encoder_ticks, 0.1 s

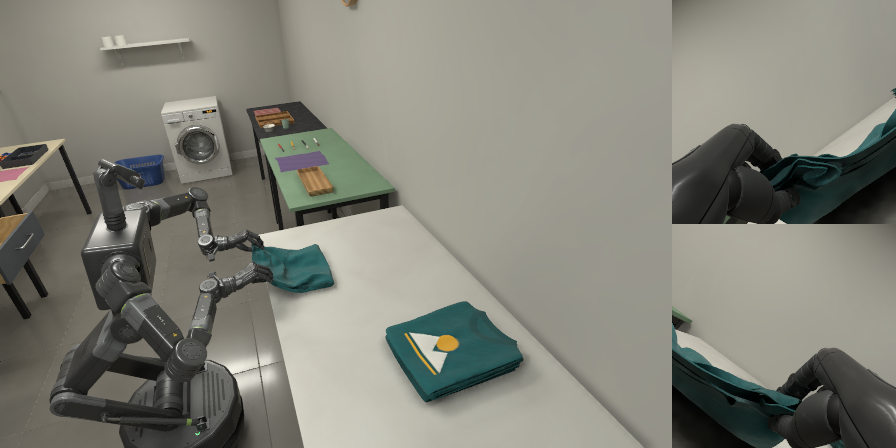R joints 49 48 -75 131 -35 -66 87, 496 -103 897, 78 16 -61, 60 12 79, 4, tips 15 34 125, 22 53 126, 4 53 127, -13 48 122, -28 49 109. L joints 79 49 -109 131 -34 -77 106, 497 109 899, 78 -16 -61, -59 13 -80, 3, tips 15 -34 125, 22 -52 126, 5 -52 126, -13 -48 122, -28 -49 109. Torso joints 222. Base. Camera 438 -1377 1817, 23 84 -50, 95 -30 -7
2605,2595,1193,3535,1646,1300,3033,4,15,34,125,22,53,126,4,53,127,-13,48,122,-28,49,109,2949,2604,810,3539,1665,1175,3249,3,15,-34,125,22,-52,126,5,-52,126,-13,-48,122,-28,-49,109,222,0,0,2048

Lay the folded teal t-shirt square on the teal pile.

2678,2596,1220,3567,1819,1267,2960,0,19,68,109,19,32,117,5,40,120,-13,47,122,-28,49,109,3022,2617,843,3572,1824,1199,3199,0,19,-69,109,18,-31,116,5,-42,121,-13,-48,122,-28,-49,109,223,0,0,2048
